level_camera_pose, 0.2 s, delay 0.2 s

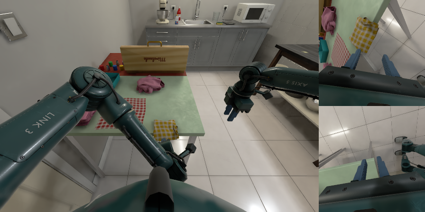R 309 407 373, 0 100 0, -1 0 -100, 28. L 29 501 268, -3 69 73, 30 70 -65, 60. Base. Head 0 43. Camera 1348, 0 68 73, 100 0 0
R577602343500600500499500400028 L507625317497569573530570435060 B500500500 E500500

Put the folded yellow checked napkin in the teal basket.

L507629322498553585513584448060
